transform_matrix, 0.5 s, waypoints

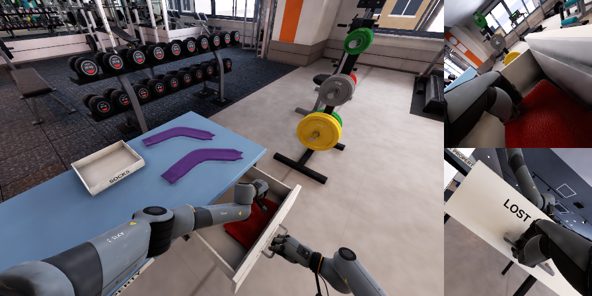R 412 -169 650, 32 52 -79, 42 67 61, 0, tips 18 46 121, 24 55 126, 6 47 123, -13 47 121. L 629 -130 678, 16 -13 -98, -80 57 -21, 4, tips 15 -35 124, 24 -55 126, 6 -56 128, -13 -47 121. Base. Camera 134 10 1402, 75 8 -66, 10 -99 0
right matrix: -0.850 0.421 0.318 0.412 0.527 0.674 0.517 -0.169 0.004 0.607 -0.795 0.650; gripper: 0.000; thumb: 0.018 0.046 0.121; index: 0.024 0.055 0.126; middle: 0.006 0.047 0.123; ring: -0.013 0.047 0.121
left matrix: -0.581 -0.798 0.161 0.629 -0.814 0.565 -0.134 -0.130 0.015 -0.209 -0.978 0.678; gripper: 0.004; thumb: 0.015 -0.035 0.124; index: 0.024 -0.055 0.126; middle: 0.006 -0.056 0.128; ring: -0.013 -0.047 0.121
base: 0.000 0.000 0.000

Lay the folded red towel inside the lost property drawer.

right matrix: -0.850 0.421 0.317 0.412 0.527 0.673 0.518 -0.169 0.004 0.607 -0.794 0.650; thumb: 0.022 0.072 0.107; index: 0.022 0.027 0.114; middle: 0.006 0.040 0.118; ring: -0.013 0.046 0.120
left matrix: -0.576 -0.800 0.167 0.630 -0.818 0.561 -0.131 -0.130 0.011 -0.212 -0.977 0.678; gripper: 0.000; thumb: 0.022 -0.073 0.105; index: 0.022 -0.031 0.114; middle: 0.006 -0.038 0.118
